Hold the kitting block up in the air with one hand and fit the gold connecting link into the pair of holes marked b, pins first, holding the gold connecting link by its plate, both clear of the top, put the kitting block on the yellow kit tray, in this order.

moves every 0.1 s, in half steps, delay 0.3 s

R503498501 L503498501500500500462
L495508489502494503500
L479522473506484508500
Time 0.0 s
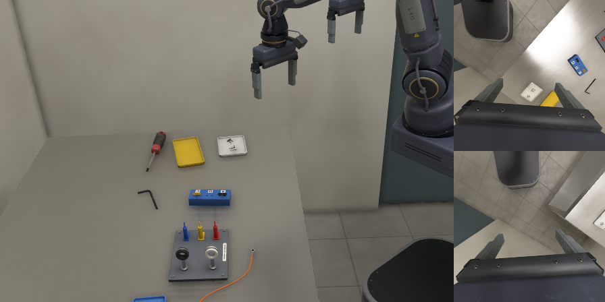C531 R585642662500600500421500438110e660563653 L525648582500600500422500438110e592557556

L464536455512474514500
L450548442515466519500
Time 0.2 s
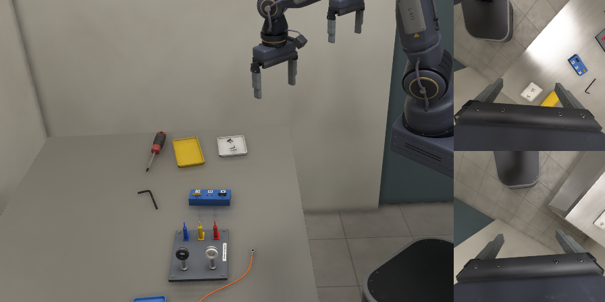C531 R585641662500600500421500438110e660563653 L524648581499600501422500437110e592557556

L442556433518460522500
L440558430516458523500
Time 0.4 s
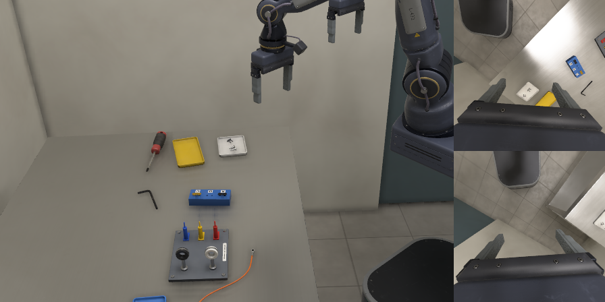C531 R585641662500600500421500438110e660564653 L520652577495600504428499430084e591558556

L440556427515458526500
L439556426514458527500
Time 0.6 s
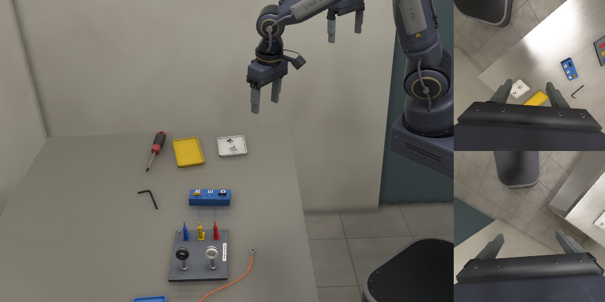C531 R585641662500600500421500438110e660564653 L514658570487599509439499421072e588559556

L439554426511458526500
L437554427509458528500
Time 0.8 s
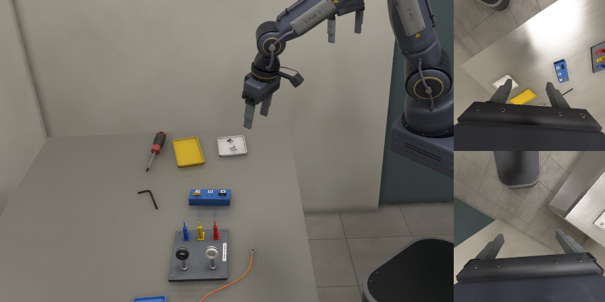C531 R584641662500600500421500438110e660564653 L507665562477597512452499412072e584561556

L442560430507462527500
L452568438504466524500
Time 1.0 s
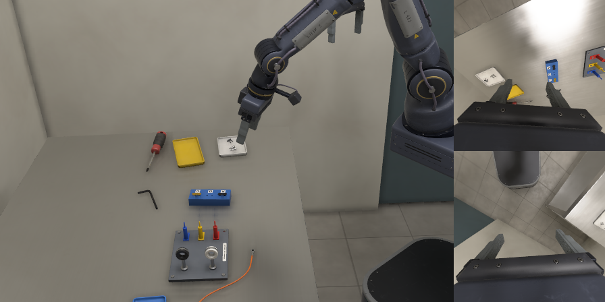C531 R585641662500600500421500438110e660563653 L501671555467594511466499406072e579564556

L467568455504476517500
L483558475502486511500
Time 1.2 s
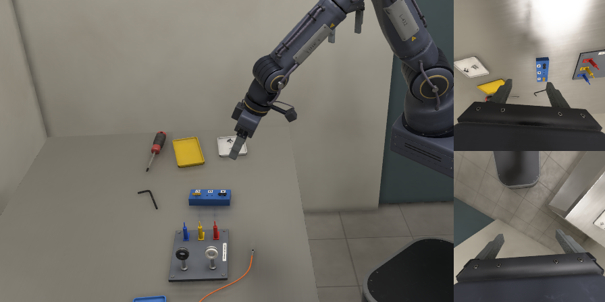C531 R584641662500600500421500438110e660563653 L493679545455589507483499401072e573568553

L495536493
hold
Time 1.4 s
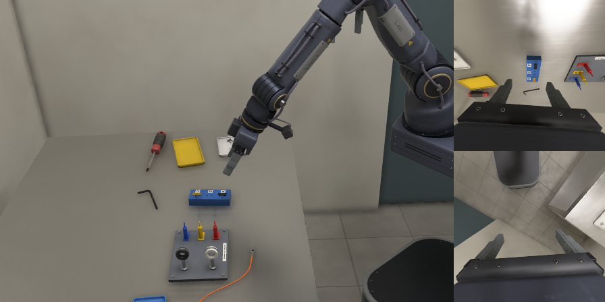C531 R584641662500600500421500438110e660563653 L490685542451587505490499401072e568573549

hold
L503498501
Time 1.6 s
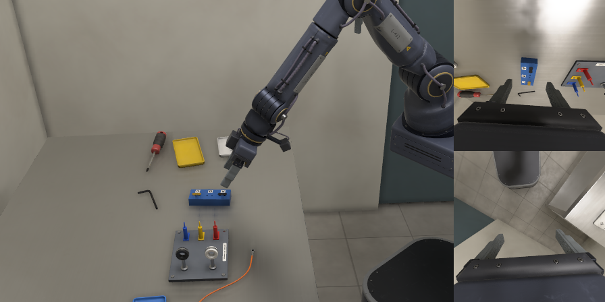C531 R584641662500600500421500438110e660563653 L490689541449586504492500400072e566576546

hold
L503504501500500500488
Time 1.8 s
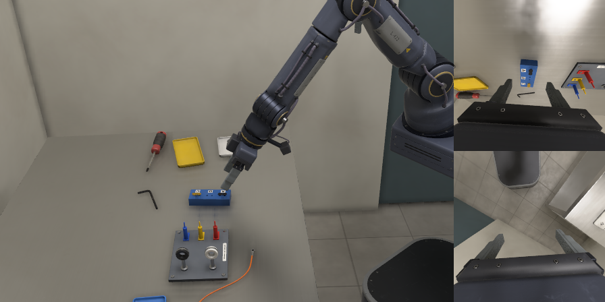C531 R585641662500600500421500438110e660563653 L490690541449586504492499400072e566576545

L505520504
L508538504503500501500
L504548502
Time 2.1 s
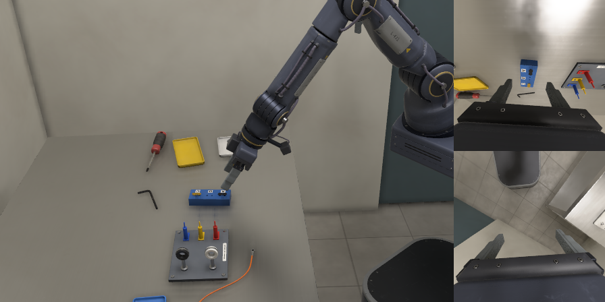C531 R585641662500600500421500438110e660563653 L490690541449586504492499400072e566576545

L501548502
L497542502
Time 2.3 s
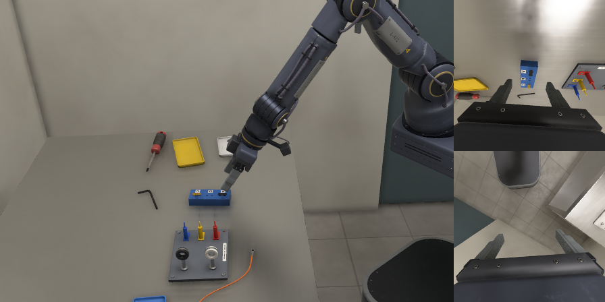C531 R585641662500600500421500438110e660564653 L490694541449586504492500400065e565579542

L497530499
L499516498
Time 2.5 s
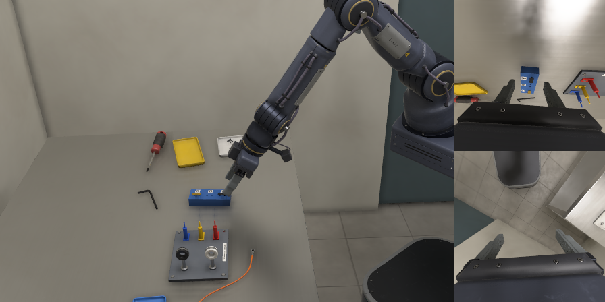C531 R585641662500600500421500438110e660564653 L490698541449586505492501400060e563583539

hold
L503498501
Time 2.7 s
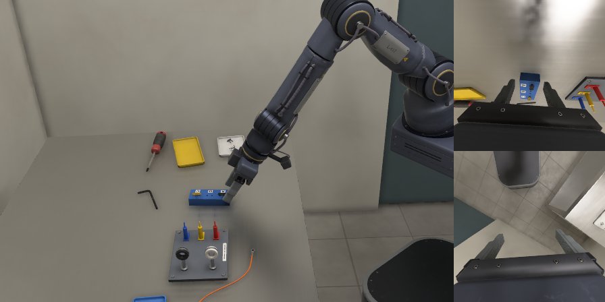C531 R584641662500600500421500438110e660563653 L489703542449586505492501400060e561586537

L503498501500500500460
L503498501500500500460
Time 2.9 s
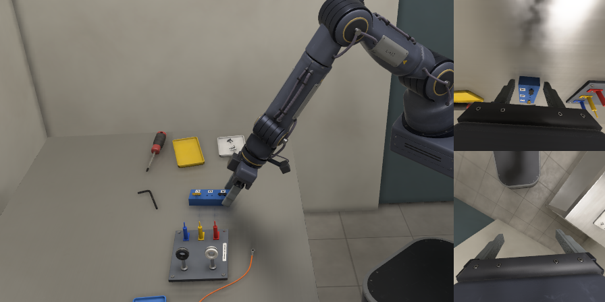C531 R585641662500600500421500438110e660563653 L489704542449586505492501400060e561587536

L503498501500500500460
L503498501500500500460
L503498501500500500460
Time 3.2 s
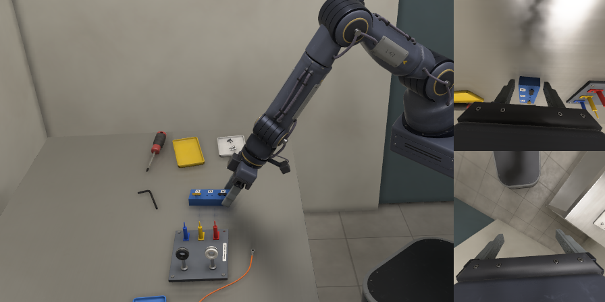C531 R585641662500600500421500438110e660563653 L489704542449586505492500400060e561587536

L503498501500500500490
L503498501500500500490
